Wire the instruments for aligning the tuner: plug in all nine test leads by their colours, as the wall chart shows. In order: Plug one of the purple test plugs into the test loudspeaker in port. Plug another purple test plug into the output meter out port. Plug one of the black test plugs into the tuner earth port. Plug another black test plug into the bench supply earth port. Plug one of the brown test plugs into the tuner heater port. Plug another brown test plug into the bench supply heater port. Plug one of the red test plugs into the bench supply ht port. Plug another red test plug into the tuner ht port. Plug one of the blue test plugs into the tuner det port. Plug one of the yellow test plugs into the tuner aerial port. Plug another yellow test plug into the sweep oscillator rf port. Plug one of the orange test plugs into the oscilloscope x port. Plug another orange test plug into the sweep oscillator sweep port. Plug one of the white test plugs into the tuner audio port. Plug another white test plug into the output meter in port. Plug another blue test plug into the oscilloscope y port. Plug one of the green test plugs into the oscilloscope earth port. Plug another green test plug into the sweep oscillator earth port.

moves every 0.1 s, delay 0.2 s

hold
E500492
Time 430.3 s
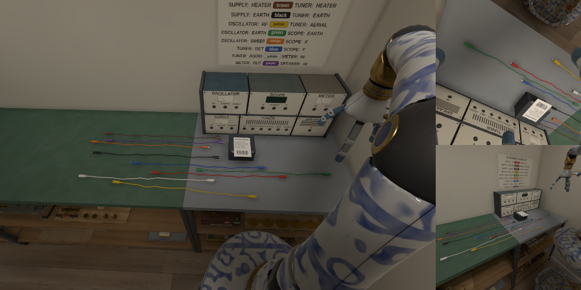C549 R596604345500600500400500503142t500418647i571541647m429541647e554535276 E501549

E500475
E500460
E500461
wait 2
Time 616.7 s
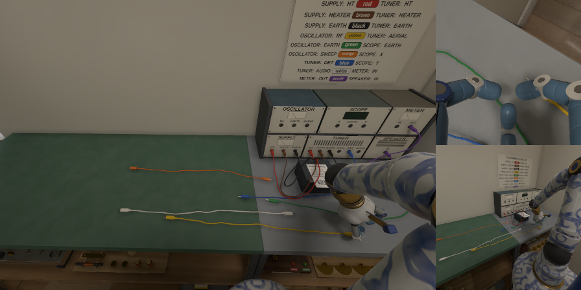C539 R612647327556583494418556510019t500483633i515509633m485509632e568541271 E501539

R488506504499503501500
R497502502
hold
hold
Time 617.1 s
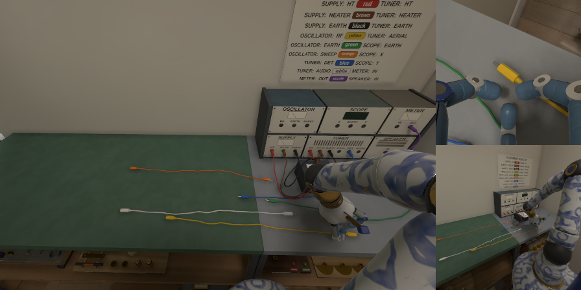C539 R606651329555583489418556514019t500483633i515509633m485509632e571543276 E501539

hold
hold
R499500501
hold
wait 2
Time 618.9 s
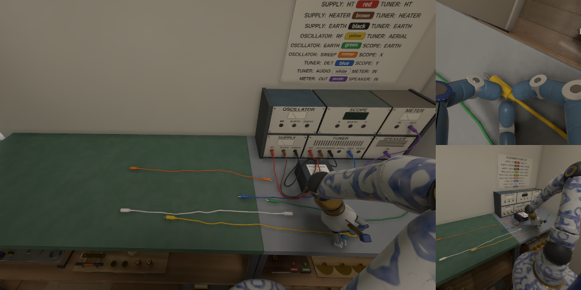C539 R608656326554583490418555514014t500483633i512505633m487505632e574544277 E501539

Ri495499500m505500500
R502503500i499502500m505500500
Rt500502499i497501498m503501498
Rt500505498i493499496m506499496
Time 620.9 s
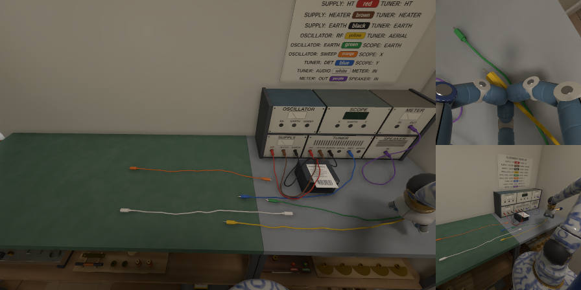C539 R662641334550582528427558463002t500491630i508501633m492501633e592551256 E501539

R547490516502476498500i484494488m516494489
R515483524503477498500t500506497m516494488
R483477531503480498500t500507496i483494487m517494487
R461474534502484498500i482493486m518493486
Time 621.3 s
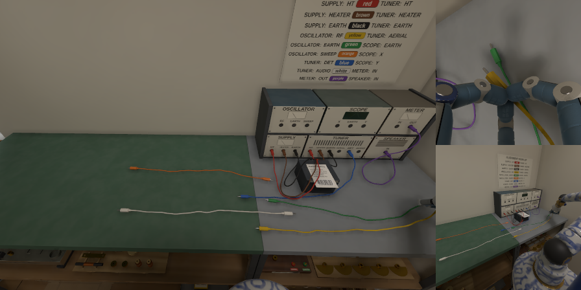C539 R679637342539580546445560442001t500491630i508501633m492501633e609570247 E501539

R454477533501486499500t500508495i481493485m519493485
R452477532501487499500i481492484m519492484
R451477532501488499500t500509494i480492483m520492483
R452477532501488500500t500510493i479491482m521492482
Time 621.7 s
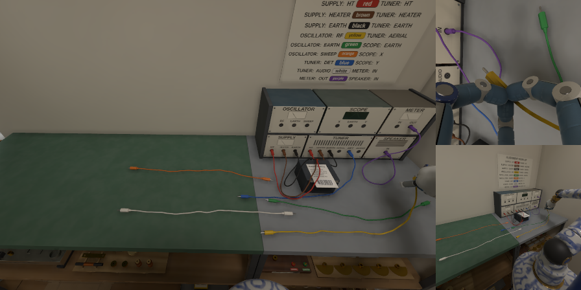C539 R661626356530578555461562432001t500491630i508501634m492501634e607566249 E501539

R454480533501488500500i479491481m521491481
R462492535501487500500t500511492i478491480m522491480
R472506538500487500500i477490479m523490479
R487520536500490500500t500512492
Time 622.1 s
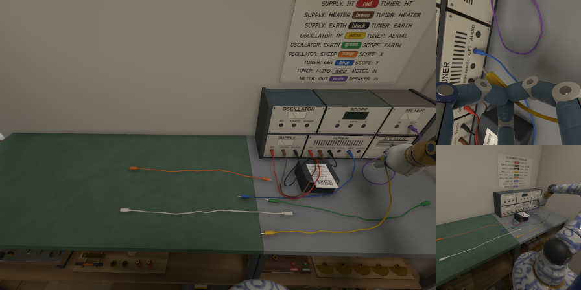C539 R642618371520577560474564427001t500491630i508501634m492501634e606564255 E501539

R498528532501492499500t500512491i476490478m524490478
R503532529501493499500
R504533529501493500500i476489477
R504533529501493500500
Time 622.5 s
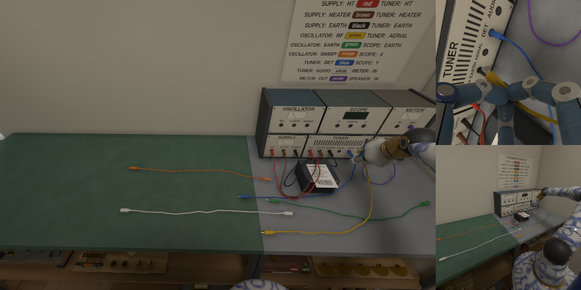C539 R638629386512577562485563424000t500491631i508501634m492501634e613574268 E501539

R505532527501494499500t500513491
R505528524501495499500
R504522519501496499500
R503513510m524489477
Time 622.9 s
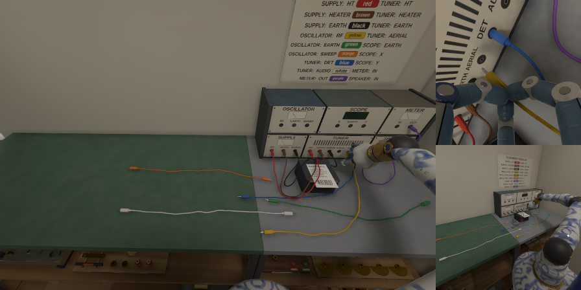C539 R640643398506577564493564423000t500492631i508501634m492501634e617587279 E501539

hold
hold
Rt500510493i479491482m521491482
Rt500508494i481492484m520492484
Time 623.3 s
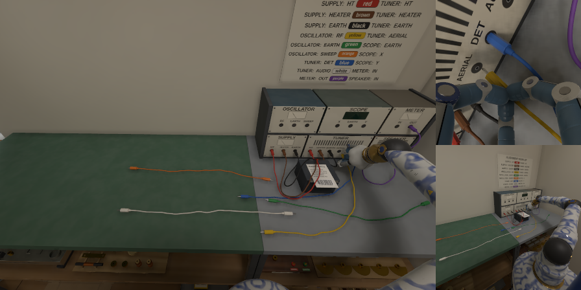C539 R640646400506577564495564424000t500492631i508502635m492502634e618590281 E501539

hold
R500499500t500509494
hold
hold
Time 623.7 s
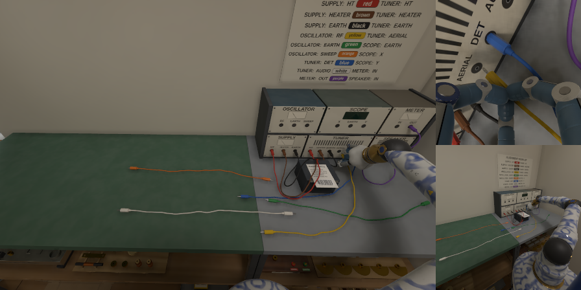C539 R640646400506576564494564424000t500492631i508502635m492501635e618590281 E501539

hold
R499499501499498501500
R498498501497496501500i480492483
R499498502497495501500
R499499502498496501500
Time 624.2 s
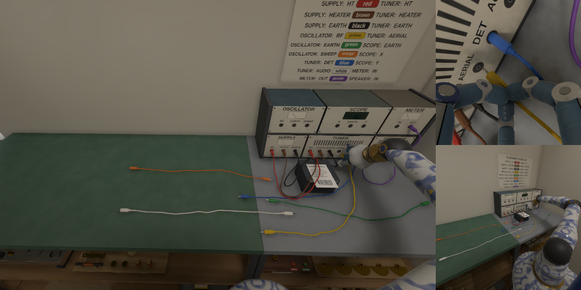C539 R640645401503578563496563422000t500492631i508502635m492502635e618591283 E501539

R499499502498498500500
R499499502
R500500503
R501500505
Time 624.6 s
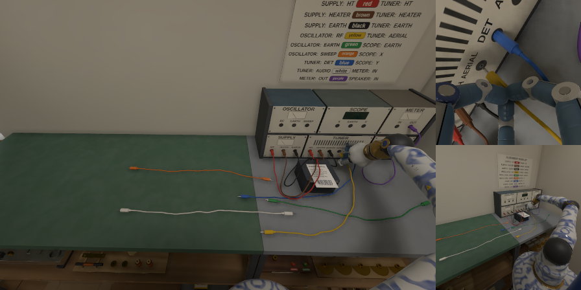C539 R639645401500579561499561421000t500492631i508502635m492502635e618592285 E501539

R500500507
R499500508
R500499508t500509493i479491482m521491482
R500500510t500511492i478490480m522490480
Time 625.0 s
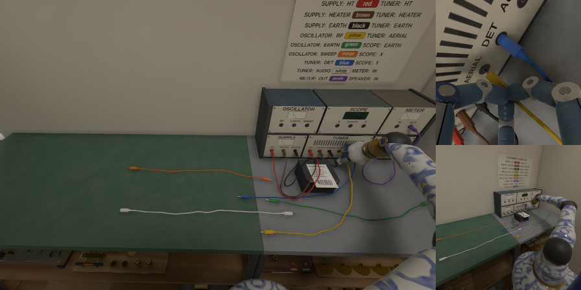C539 R639645404500580560499560420000t500492631i508502635m492502635e617593288 E501539

R499500511501500500500t500512490i476489477m524489477
R499500512t500512490i475488476m525488476
Rt500512490m525487476
hold
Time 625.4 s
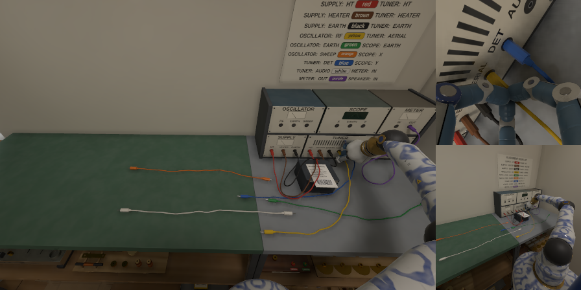C539 R640645407500580561499561420000t500493631i508503635m492503635e616594291 E501539

R500500503i475487476
R499500500
R499500500
hold
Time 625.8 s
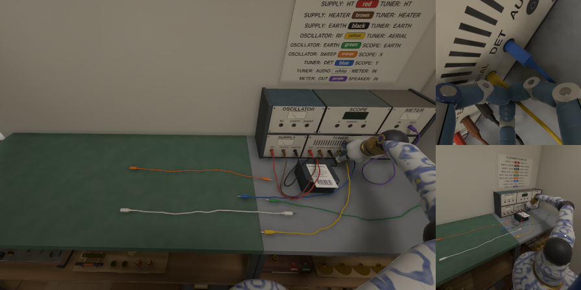C539 R640645406501579561499561421000t500493631i508503635m492503635e616594290 E501539

hold
Rt500510491i477489478m523489478
Rt500503496i488495488m512495488
Rt500493501i502503496m498503496
Rt500490502i507506498m493506498
Ri508507499m492507499
R500500499t500492502
Rt500498500i503502500m497502500
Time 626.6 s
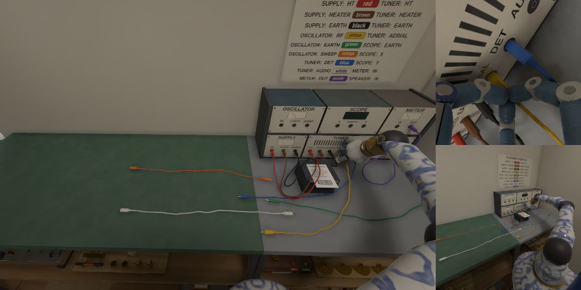C539 R639645406500579561499561421010t500486632i511506632m489506632e616594290 E501539

hold
Rm500500501
Ri500500501
R500493496500499500500
R500482491500498500500
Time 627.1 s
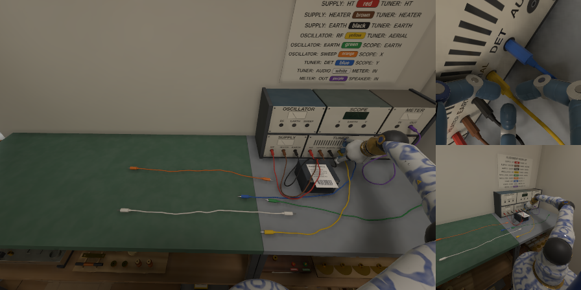C539 R639645406500579561499561421019t500482632i515509632m485509632e616594290 E501539

R500467488500494500500
R500453488499487500500
R495448484499482499500
R484452477499479500500
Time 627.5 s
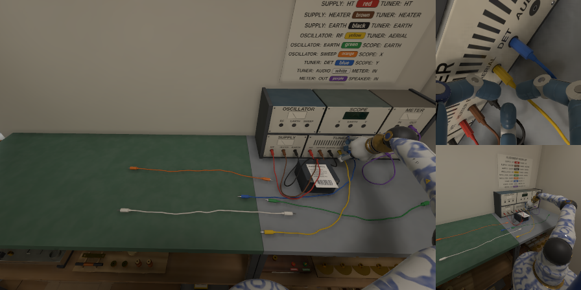C539 R639635402497579561504561421019t500483632i515509633m485509633e616590287 E501539

R472465469499479500500
R461482464499481500500
R455494461499482500500
R454499460499482500500
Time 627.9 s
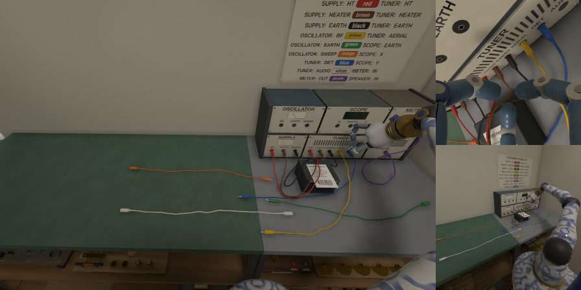C539 R630617391480580557528560425019t500483632i515509633m485509633e617585279 E501539

R454501460499483501500
R453501460499483501500
R453500461498483501500
R453500461498483500500
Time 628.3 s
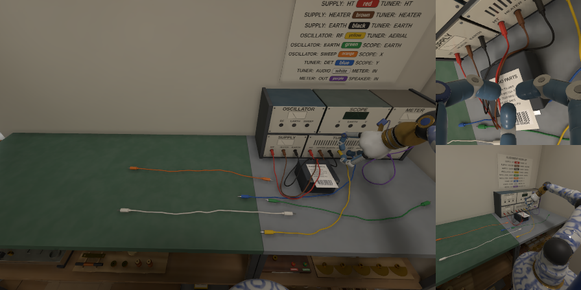C539 R610617374468580550546560434019t500483632i515509633m485509633e619583262 E501539

R453501461499483500500
R453501461499482501500
R454501461498482501500
R453500461498483501500
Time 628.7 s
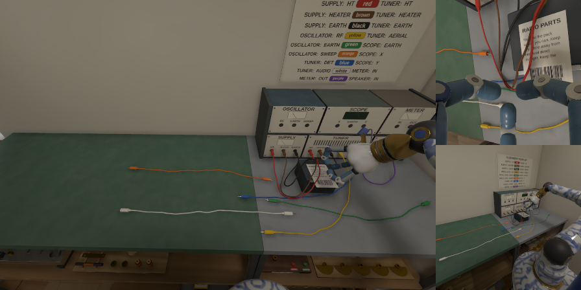C539 R589617357458581541561558447019t500483632i515509633m485509633e619584251 E501539

R453500461499483501500
R453501461499483500500
R455507463498482500500
R459517466498481501500
